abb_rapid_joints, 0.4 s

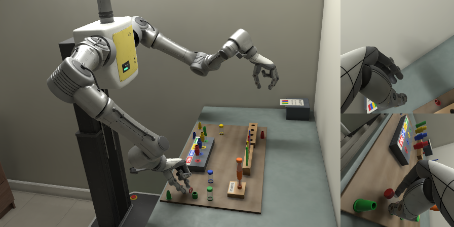R joints 59 88 -106 103 -157 -11 -172, 478 -428 42, 49 -11 -87, 22 97 1, 6, tips 16 35 134, 16 67 136, 7 48 69, -11 45 61. L joints 53 17 -35 92 19 -96 49, 740 61 257, 0 0 -100, -100 0 0, 30, tips 15 -28 134, 26 -73 135, 7 -74 135, -11 -44 71. Torso joints 851. Camera 770 -1354 793, -29 86 -42, 95 28 -10
T_ROB_R: MoveAbsJ [59.4,87.6,-105.5,103.5,-157.1,-11.3,-172.3], vmax, fine, tool0;
T_ROB_R: g_MoveTo 6.3;
T_ROB_R: Set_thumb [16.0,34.8,134.1];
T_ROB_R: Set_index [16.5,66.9,135.7];
T_ROB_R: Set_middle [7.0,47.8,69.3];
T_ROB_R: Set_ring [-10.9,45.5,61.5];
T_ROB_L: MoveAbsJ [53.3,16.9,-35.1,92.0,19.4,-95.8,48.9], vmax, fine, tool0;
T_ROB_L: g_MoveTo 29.7;
T_ROB_L: Set_thumb [14.8,-27.6,134.5];
T_ROB_L: Set_index [26.0,-73.5,135.3];
T_ROB_L: Set_middle [6.8,-73.5,135.3];
T_ROB_L: Set_ring [-10.6,-43.5,71.3];
Set_torso [851.4];

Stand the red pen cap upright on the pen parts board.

T_ROB_R: MoveAbsJ [63.2,87.8,-109.1,104.2,-158.1,-11.4,-169.4], vmax, fine, tool0;
T_ROB_R: g_MoveTo 0.0;
T_ROB_R: Set_thumb [16.4,43.4,132.0];
T_ROB_R: Set_index [17.5,58.9,133.6];
T_ROB_R: Set_middle [6.9,47.7,69.1];
T_ROB_R: Set_ring [-10.9,45.5,61.4];
T_ROB_L: g_MoveTo 29.5;
T_ROB_L: Set_thumb [14.8,-28.4,134.5];
T_ROB_L: Set_index [26.0,-72.8,135.3];
T_ROB_L: Set_middle [6.8,-72.8,135.3];
T_ROB_L: Set_ring [-10.6,-43.5,70.7];
